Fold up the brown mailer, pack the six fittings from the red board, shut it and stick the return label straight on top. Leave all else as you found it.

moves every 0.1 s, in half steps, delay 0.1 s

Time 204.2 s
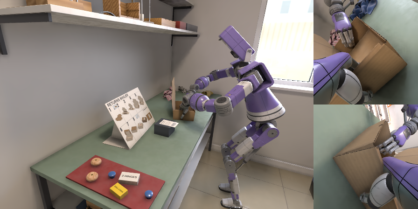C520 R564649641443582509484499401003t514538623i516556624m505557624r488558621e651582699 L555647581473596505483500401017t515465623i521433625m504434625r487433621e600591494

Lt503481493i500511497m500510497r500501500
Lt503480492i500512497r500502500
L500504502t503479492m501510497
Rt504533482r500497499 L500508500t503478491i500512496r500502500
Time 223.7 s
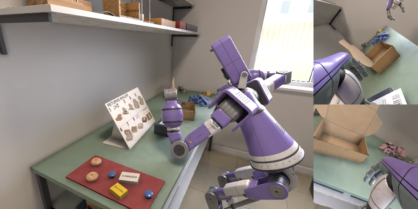C520 R638617607499600499420500560059t515510624i521584625m504584625r488584622e722556557 L529608522494593537469533411060t515491624i521416625m504416626r488415622e534635450

L554470511523548502500e478466456
L553468507524546498500e479462452
L552462501527542491500e481458449
L545458499529536482500e484454444
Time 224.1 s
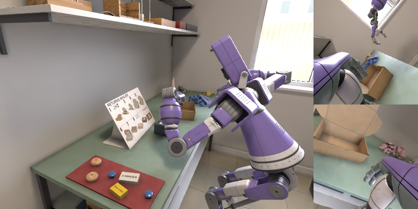C520 R638617607499600499420500560059t515510624i521584625m504584625r488584622e722556557 L541602524507586550440544433060t515491624i521416625m504416626r488415622e529627441

L535452499529528476500e486450444
L521446501530518472500e488446443
L501444506529504468500e492444446
L478444510526492463500e498442443
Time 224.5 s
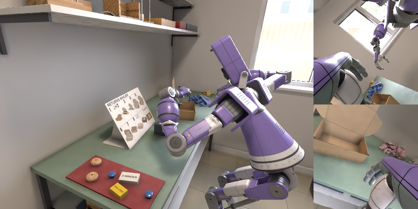C520 R638617607499600499420500560059t515510624i521584625m504584625r488584622e722556557 L550590525533569565439568460060t515491624i521416625m504416626r488415622e526613426

L450446513523478461500e502438442
L421454516519462460500e507436440
L394472515511450462500e512436443
L366488507504438466500e517432444
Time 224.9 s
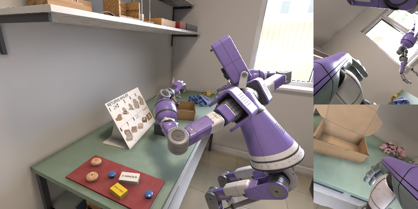C520 R638617607499600499420500560059t515510624i521584625m504584625r488584622e722556557 L537578529535548581468587462060t515491624i521416625m504416626r488415622e527600414

L341506491496426470500e523432445
L325522468487418472500e529428443
L315530440479412474500e534430448
L322528409476410477500e540436453
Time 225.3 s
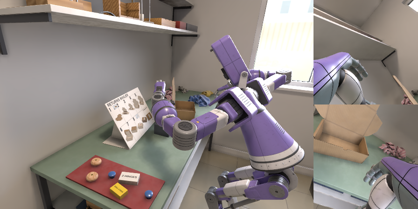C520 R638617607499600499420500560059t515510624i521584625m504584625r488584622e722556557 L502581525498548587512587452060t515491624i521416625m504416626r488415622e532585402

L340526384474410478500e540440455
L368524364473416476500e543450460
L397526349473422474500e546456463
L421532336472426470500e549460465
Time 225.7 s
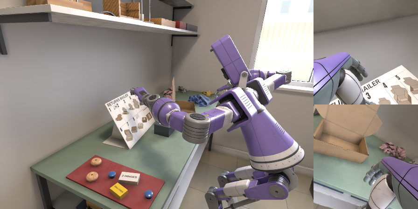C520 R638617607499600499420500560059t515510624i521584625m504584625r488584622e722556557 L468587498460567562556572459060t515491624i521416625m504416626r488415622e542574394

L452536337473434468500e549472467
L477538337475440465500e550478469
L500540345477446465500e547482474
L519540357478450464500e545486476
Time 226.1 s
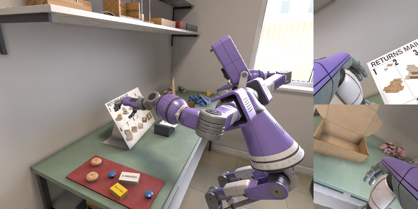C520 R638617607499600499420500560059t515510624i521584625m504584625r488584622e722556557 L459596461458586527586548482060t515491624i521416625m504416626r488415622e553568387

L536538373482458463500e542492479
L544534390487464464500e539492482
L549532403489470466500e535494485
L550526421490476469500e530498488
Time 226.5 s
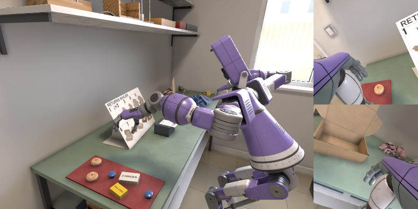C520 R638617607499600499420500560059t515510624i521584625m504584625r488584622e722556557 L468605434478597507597522505060t515491624i521416625m504416626r488415622e562567383

L546522437493480473500e526500489
L541518452494484477500e519500493
L532512465497488482500e515500494
L523508478499494488500e510500498
